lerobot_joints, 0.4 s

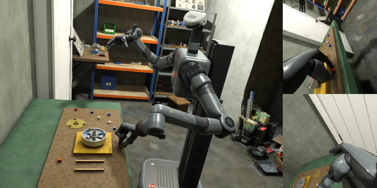R joints 27 54 4 114 -89 63 -119, 509 -103 351, -3 92 -38, 100 1 -5, 96, tips 17 -13 122, 29 106 124, 6 107 125, -18 107 121. L joints -37 42 40 123 94 -65 -82, 377 489 33, 48 14 -87, -51 85 -15, 3, tips 15 -32 124, 25 -60 125, 6 -44 75, -13 -40 67. Torso joints 574. Camera 322 1357 648, -1 -92 -38, -99 -5 13
{"right_j1.pos": 26.9, "right_j2.pos": 53.7, "right_j3.pos": 4.0, "right_j4.pos": 113.9, "right_j5.pos": -89.1, "right_j6.pos": 63.1, "right_j7.pos": -119.0, "right_grip.pos": 100, "right_thumb_x.pos": 16.8, "right_thumb_y.pos": -12.7, "right_thumb_z.pos": 121.9, "right_index_x.pos": 29.1, "right_index_y.pos": 105.9, "right_index_z.pos": 123.5, "right_middle_x.pos": 5.6, "right_middle_y.pos": 107.0, "right_middle_z.pos": 124.6, "right_ring_x.pos": -18.0, "right_ring_y.pos": 106.8, "right_ring_z.pos": 121.1, "left_j1.pos": -37.3, "left_j2.pos": 42.3, "left_j3.pos": 40.2, "left_j4.pos": 123.2, "left_j5.pos": 94.3, "left_j6.pos": -65.0, "left_j7.pos": -81.7, "left_grip.pos": 4, "left_thumb_x.pos": 15.4, "left_thumb_y.pos": -32.0, "left_thumb_z.pos": 123.9, "left_index_x.pos": 24.7, "left_index_y.pos": -60.2, "left_index_z.pos": 125.2, "left_middle_x.pos": 5.6, "left_middle_y.pos": -43.6, "left_middle_z.pos": 74.6, "left_ring_x.pos": -13.1, "left_ring_y.pos": -40.0, "left_ring_z.pos": 66.7, "t1.pos": 573.7}

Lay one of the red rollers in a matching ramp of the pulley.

{"right_j1.pos": 26.9, "right_j2.pos": 53.7, "right_j3.pos": 4.0, "right_j4.pos": 113.8, "right_j5.pos": -89.0, "right_j6.pos": 63.1, "right_j7.pos": -119.1, "right_grip.pos": 100, "right_thumb_x.pos": 16.8, "right_thumb_y.pos": -12.7, "right_thumb_z.pos": 121.9, "right_index_x.pos": 29.1, "right_index_y.pos": 105.9, "right_index_z.pos": 123.5, "right_middle_x.pos": 5.6, "right_middle_y.pos": 107.0, "right_middle_z.pos": 124.6, "right_ring_x.pos": -18.0, "right_ring_y.pos": 106.8, "right_ring_z.pos": 121.1, "left_j1.pos": -36.4, "left_j2.pos": 45.7, "left_j3.pos": 39.8, "left_j4.pos": 124.3, "left_j5.pos": 92.8, "left_j6.pos": -65.6, "left_j7.pos": -73.6, "left_grip.pos": 0, "left_thumb_x.pos": 17.2, "left_thumb_y.pos": -37.9, "left_thumb_z.pos": 121.9, "left_index_x.pos": 24.7, "left_index_y.pos": -54.6, "left_index_z.pos": 123.2, "left_middle_x.pos": 5.6, "left_middle_y.pos": -43.7, "left_middle_z.pos": 69.7, "left_ring_x.pos": -13.1, "left_ring_y.pos": -40.0, "left_ring_z.pos": 61.8, "t1.pos": 573.7}
